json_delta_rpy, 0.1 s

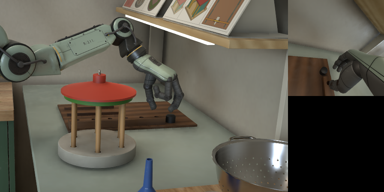R 793 -112 72, 10 -4 -99, 52 -85 8, 40, tips 19 26 149, 31 86 150, 8 86 149, -13 49 80. Base. Camera -92 -1070 436, 62 74 -25, 77 -63 5

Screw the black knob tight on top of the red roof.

{"arm": {"position": {"x": 11.2, "y": 2.2, "z": -4.1}, "rotation": {"roll": 0.1, "pitch": -0.3, "yaw": -1.8}}}
